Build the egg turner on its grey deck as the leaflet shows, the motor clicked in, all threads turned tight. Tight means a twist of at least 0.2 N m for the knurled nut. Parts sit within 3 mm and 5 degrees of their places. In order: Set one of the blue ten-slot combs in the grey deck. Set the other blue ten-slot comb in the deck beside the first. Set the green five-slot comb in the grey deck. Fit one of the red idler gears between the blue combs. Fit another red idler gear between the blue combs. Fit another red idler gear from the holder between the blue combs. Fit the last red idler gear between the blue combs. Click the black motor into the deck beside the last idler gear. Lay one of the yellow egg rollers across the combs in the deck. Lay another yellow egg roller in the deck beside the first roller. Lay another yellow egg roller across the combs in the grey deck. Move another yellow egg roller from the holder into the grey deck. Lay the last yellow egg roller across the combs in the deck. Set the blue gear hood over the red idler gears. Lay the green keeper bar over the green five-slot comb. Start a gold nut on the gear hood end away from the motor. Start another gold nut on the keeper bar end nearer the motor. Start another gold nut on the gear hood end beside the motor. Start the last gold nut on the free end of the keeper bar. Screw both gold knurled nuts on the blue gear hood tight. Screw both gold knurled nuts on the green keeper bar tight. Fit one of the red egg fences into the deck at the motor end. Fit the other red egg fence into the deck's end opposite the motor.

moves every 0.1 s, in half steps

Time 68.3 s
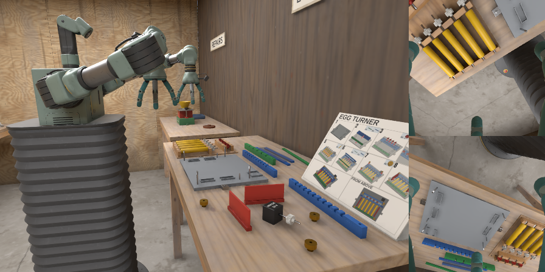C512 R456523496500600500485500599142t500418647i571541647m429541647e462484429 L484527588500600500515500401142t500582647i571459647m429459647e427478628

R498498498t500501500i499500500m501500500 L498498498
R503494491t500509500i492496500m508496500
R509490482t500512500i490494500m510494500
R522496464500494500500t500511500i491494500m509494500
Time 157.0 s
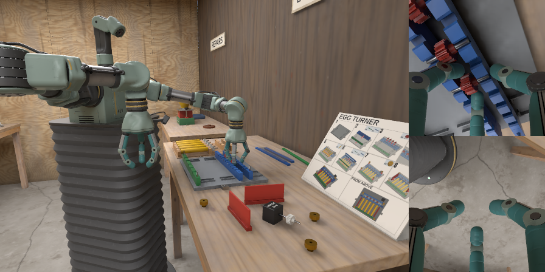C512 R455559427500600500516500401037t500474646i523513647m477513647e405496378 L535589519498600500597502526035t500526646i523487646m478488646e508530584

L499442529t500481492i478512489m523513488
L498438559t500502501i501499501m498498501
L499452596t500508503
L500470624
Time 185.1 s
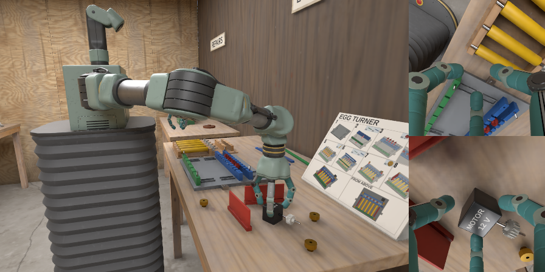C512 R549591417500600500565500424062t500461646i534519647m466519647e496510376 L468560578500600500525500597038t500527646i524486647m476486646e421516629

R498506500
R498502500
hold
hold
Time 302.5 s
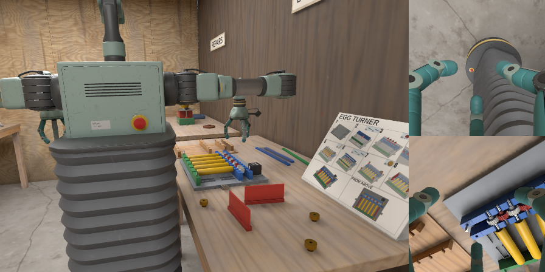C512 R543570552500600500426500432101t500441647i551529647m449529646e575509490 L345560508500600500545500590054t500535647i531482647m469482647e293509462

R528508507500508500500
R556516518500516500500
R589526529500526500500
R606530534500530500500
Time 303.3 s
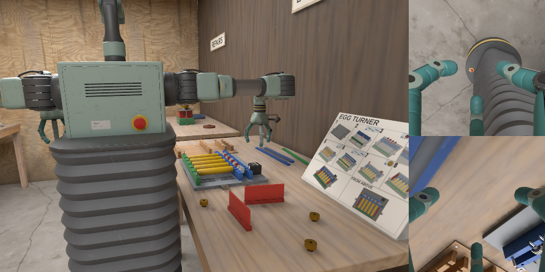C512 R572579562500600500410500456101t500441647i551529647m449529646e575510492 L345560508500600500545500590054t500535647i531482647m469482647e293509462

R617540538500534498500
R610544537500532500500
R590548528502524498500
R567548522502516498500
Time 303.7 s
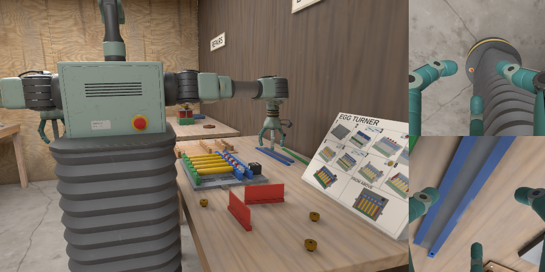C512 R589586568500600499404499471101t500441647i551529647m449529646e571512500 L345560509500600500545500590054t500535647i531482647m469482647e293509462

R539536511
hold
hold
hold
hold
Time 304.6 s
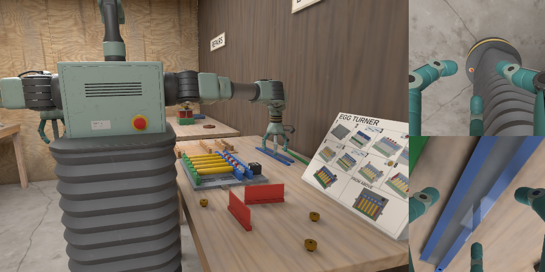C512 R592593569500600500404500473101t500441647i551529647m449529646e569516505 L345560508500600500545500590054t500535647i531482647m469482647e293509462

R500534500
R500528498
R500516498
hold
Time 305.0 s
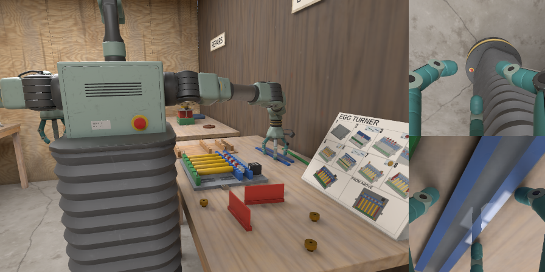C512 R592598569500600500404500473101t500441647i551529647m449529646e568518507 L345560509500600500545500590054t500535647i531482647m469482647e293509462

hold
hold
Rt500512500i491495500m509495500
Rt500517500
hold
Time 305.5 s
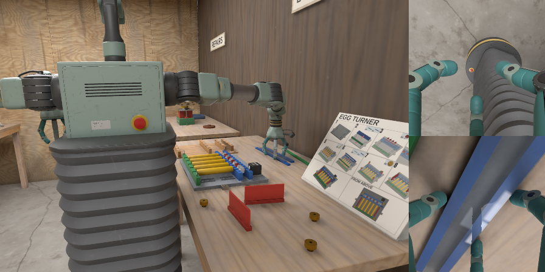C512 R592598569500600500404500473083t500453647i544526647m456525646e568518507 L345560508500600500545500590054t500535647i531482647m469482647e293509462

hold
Rt500509499i497498500
Rt500513497i496496499m504497500
Rt500516496i495494500m505495501
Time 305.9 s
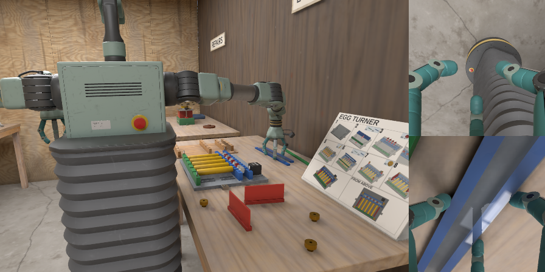C512 R592598569500600500404500473080t500457647i543527647m457527646e568518507 L345560508500600500545500590054t500535647i531482647m469482647e293509462

Rt500517495i494492499m506493500
Rt500517495i494489499m506490500
Rt500517496i494486499m506487499
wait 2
R500488498
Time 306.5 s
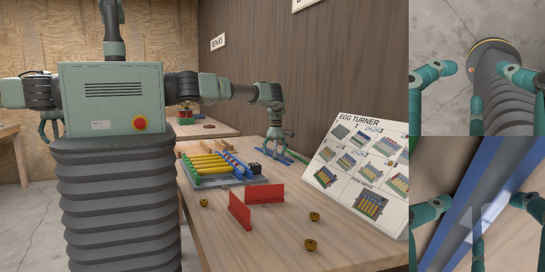C512 R592598569500600500404500473078t500458646i543526647m458527647e568518507 L345560508500600500545500590054t500535647i531482647m469482647e293509462

R500476498
R500458498
R500440498502498500500
R500418498502482500500
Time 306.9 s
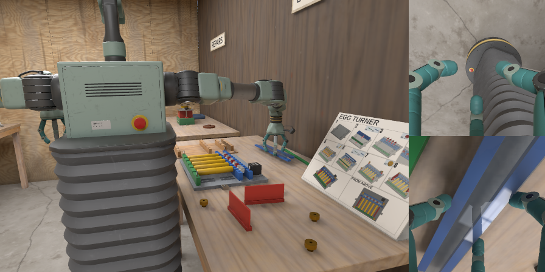C512 R592592569500600500404500473078t500458646i543526647m458527647e569516505 L345560509500600500545500590054t500535647i531482647m469482647e293509462

R497402496500462500500
R497392496500446500500
R495394497500440500500
R497422496500456502500
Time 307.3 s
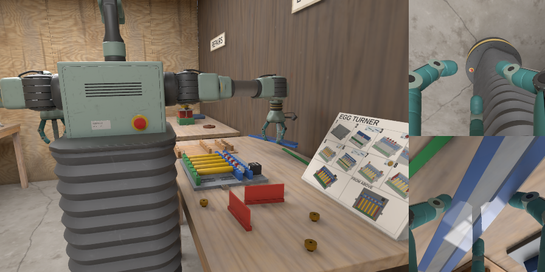C512 R592575569500600500415501447078t500458646i543526647m458527647e571511502 L345560508500600500545500590054t500535647i531482647m469482647e293509462

R497454496
R500482498500490500500
hold
hold
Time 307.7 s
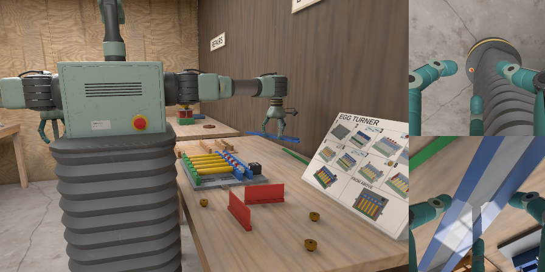C512 R592572569500600500419500441078t500458646i543526647m458527647e571510502 L345560509500600500545500590054t500535647i531482647m469482647e293509462

R500498498500500500500
hold
R499498496
hold
R497492496500498500500
R497464496500480500500
R495430497500460500500
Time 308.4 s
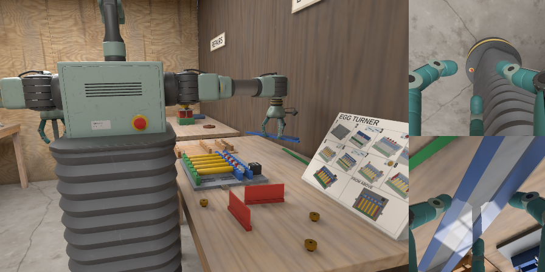C512 R592571569500600500421500439078t500458646i543526647m458527647e571510502 L345560509500600500545500590054t500535647i531482647m469482647e293509462

R493400495502442500500
R488384492500432500500
R483376487500426500500
R479374484500424500500
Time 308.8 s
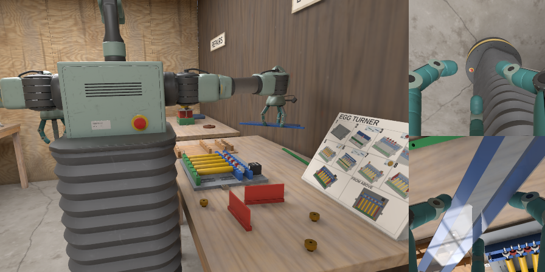C512 R590554568500600500446500416078t500458646i542526647m458527647e571506501 L345560508500600500545500590054t500535647i531482647m469482647e293509462

R465382476500424500500
R452394468500424500500
R431422454500424500500
R412450443500422502500
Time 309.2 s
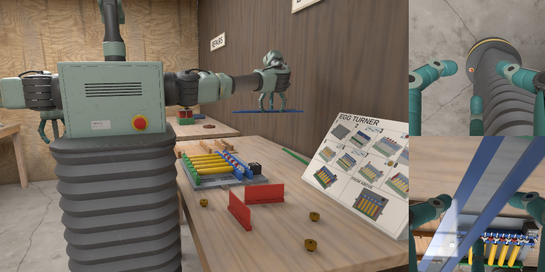C512 R583537564500600501486501401078t500458646i542526647m458527647e572502499 L345560509500600500545500590054t500535647i531482647m469482647e293509462

R400476433498422502500
R394490430498422502500
R393498428498424500500
R392500428498424500500
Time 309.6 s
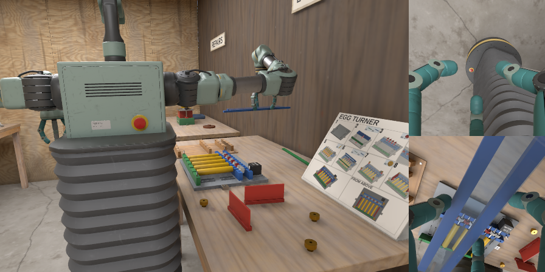C512 R567534554500600501529500404078t500458646i542526647m458527647e575505491 L345560508500600500545500590054t500535647i531482647m469482647e293509462

R393500428498424500500
R392500428498424502500
R393502428498424502500
R394510430498424502500
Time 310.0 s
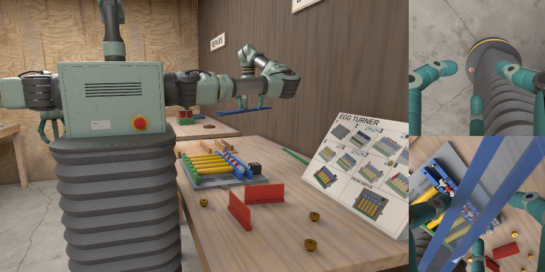C512 R550534543500600500566500425078t500458646i542526647m458527647e576507486 L345560508500600500545500590054t500535647i531482647m469482647e293509462

R405532434498424502500
R419560444498422502500
R437588456498424502500
R456606469498424502500
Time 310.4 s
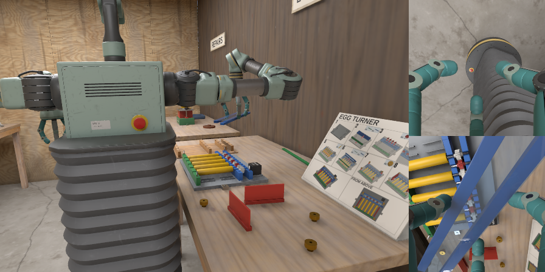C512 R536542534501600500591499459078t500458646i542526647m458527647e577509483 L345560508500600500545500590054t500535647i531482647m469482647e293509462

R472616479498424502500
R481620485498424502500
R488622490500426502500
R493620493500432502500
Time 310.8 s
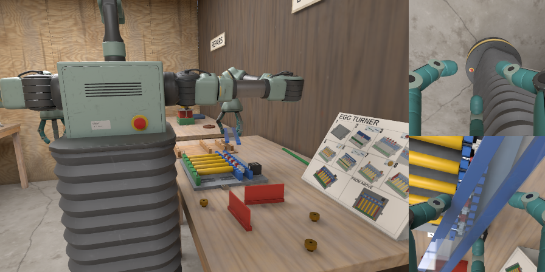C512 R532561531501600499600499501078t500458646i542526647m458527647e578511480 L345560508500600500545500590054t500535647i531482647m469482647e293509462

R495610495500448502500
R497594494500468502500
R499562496
Re498522500
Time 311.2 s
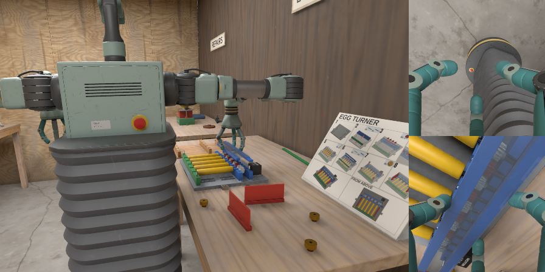C512 R532578531500600499597500524078t500458646i542526647m458527647e578511479 L345560509500600500545500590054t500535647i531482647m469482647e293509462

Re498520500
R500500498
hold
hold
R498500498500500498500
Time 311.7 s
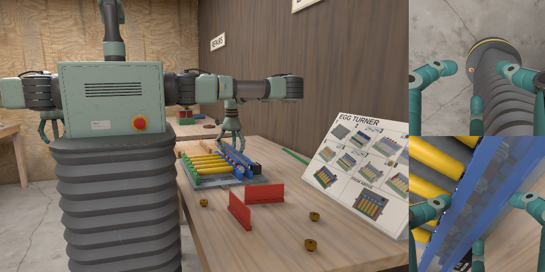C512 R532579531500600499597500524078t500458646i542526647m458527647e578512479 L345560508500600500545500590054t500535647i531482647m469482647e293509462

R497504496
R495504497
R497504496
R498502498
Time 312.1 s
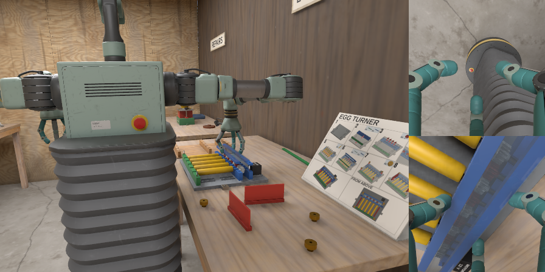C512 R531580531501600499597500524078t500458646i542526647m458527647e578511480 L345560508500600500545500590054t500535647i531482647m469482647e293509462

hold
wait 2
R502500498
R501504496
R501506496
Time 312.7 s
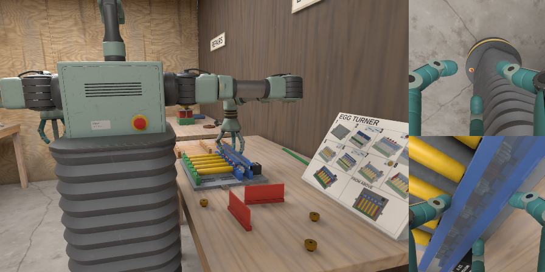C512 R531581531501600499597500524078t500458646i542526647m458527647e578511480 L345560508500600500545500590054t500535647i531482647m469482647e293509462

R499508496
R500508498
R500508498
hold
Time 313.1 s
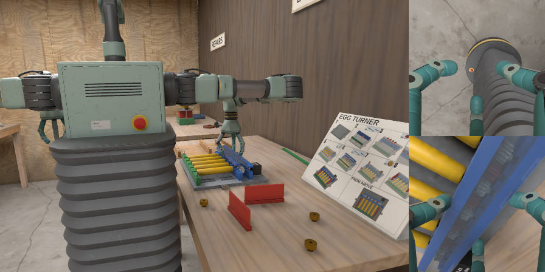C512 R531582531501600499597500524078t500458646i542526647m458527647e578511480 L345560508500600500545500590054t500535647i531482647m469482647e293509462

hold
hold
hold
R500510498
R500520498
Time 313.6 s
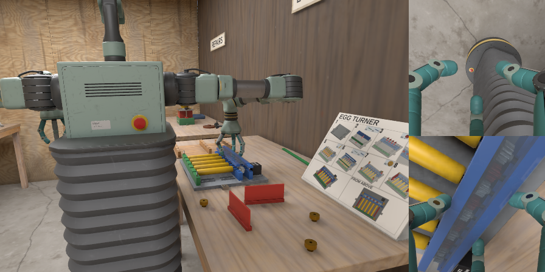C512 R531583530501600499597500524078t500458646i542526647m458527647e578511480 L345560508500600500545500590054t500535647i531482647m469482647e293509462

R500524498
R500518498
hold
hold
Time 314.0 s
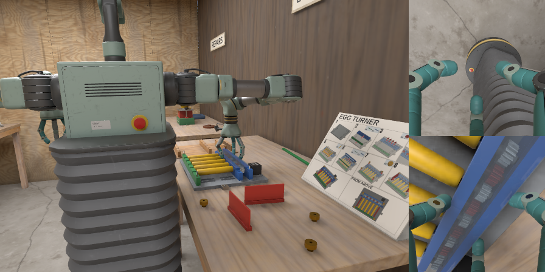C512 R531586531501600499597500524078t500458646i542526647m458527647e577512481 L345560508500600500545500590054t500535647i531482647m469482647e293509462

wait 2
Rt500501500i500499500m500499500
Rt500499500i500500501m500500501
Rt500499500i501501500m499501500
Rt500498500i502501500m498501500
Rt500497500i504501500m496501500
Rt500489500i507503500m492503500
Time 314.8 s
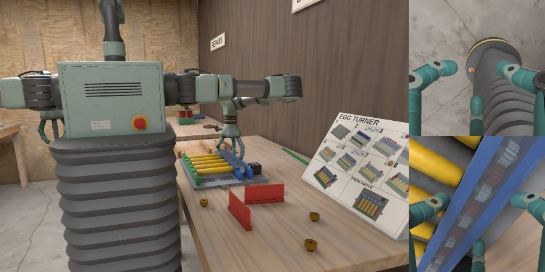C512 R531586531501600499597500524083t500455647i544528647m457528647e577511481 L345560508500600500545500590054t500535647i531482647m469482647e293509462

Ri507502500m493502500
Rt500493500i504501499m496500499
Ri500498499m501498499
Ri498498500
Ri498498500
Rm501499500
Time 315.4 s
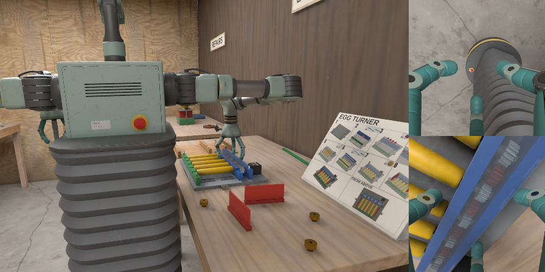C512 R531586531501600499597500524095t500445647i548528646m452528647e577511481 L345560508500600500545500590054t500535647i531482647m469482647e293509462

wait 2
R500488498
R500476498
R500460498
R500454498
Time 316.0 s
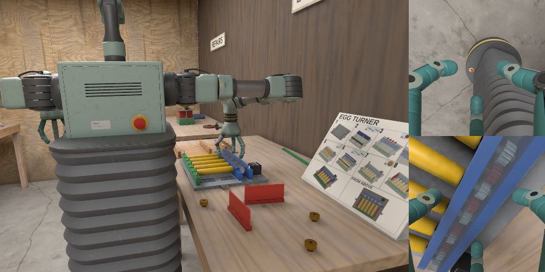C512 R531584531500600499597500524095t500445647i548528646m452528647e578511481 L345560508500600500545500590054t500535647i531482647m469482647e293509462

R500462498
hold
hold
hold
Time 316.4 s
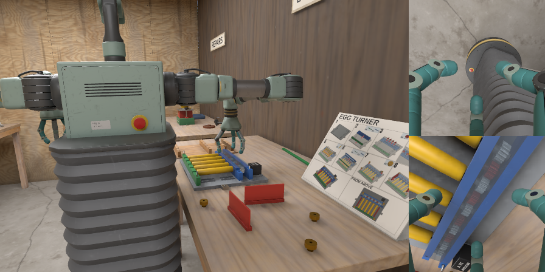C512 R531579531501600499597500524094t500445647i548528646m452528647e578511480 L345560508500600500545500590054t500535647i531482647m469482647e293509462

hold
Rt500499500i501501500m499500500
Rt500492502i507504502m493504502
Rt500482502i515509502m485508502
Rt500480501i520511500m480511500
Rt500483498i516509498m484509498
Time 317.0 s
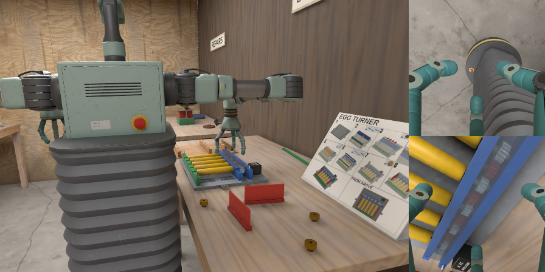C512 R531579531501600499597500524126t500429649i562536648m439535649e578511480 L345560508500600500545500590054t500535647i531482647m469482647e293509462

Rt500489498
hold
hold
hold
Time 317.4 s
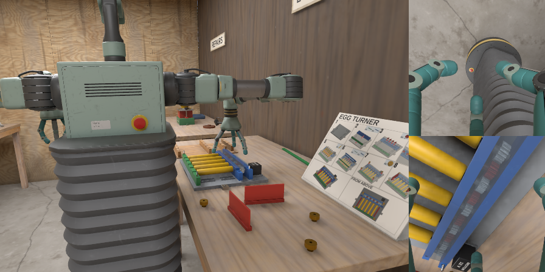C512 R531579531501600499597500524142t500418647i570540646m430540647e578511480 L345560508500600500545500590054t500535647i531482647m469482647e293509462

R506484497500518500500t500503500i497499500m502499500
R516470497498538500500t500513500i490494500m510495500
R542468498498564502500i489494500m511494500
R571478497498584502500t500510500i490494500m510494500e505514448
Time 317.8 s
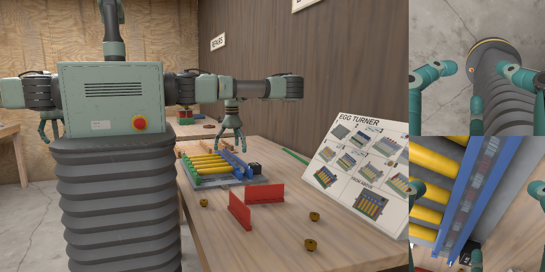C512 R533576531500600499600500508127t500428647i562536647m438536647e578511478 L345560508500600500545500590054t500535647i531482647m469482647e293509462

R595502497498600502500t500506500i490494500m509494500e507518436
R608522499499608504500t500505500i490494500m510494500e504524434
R612540500501612504500t500505500i490494500m510494500e502526441
R612548502501614504500t500506500i490494500m510495500e501526447
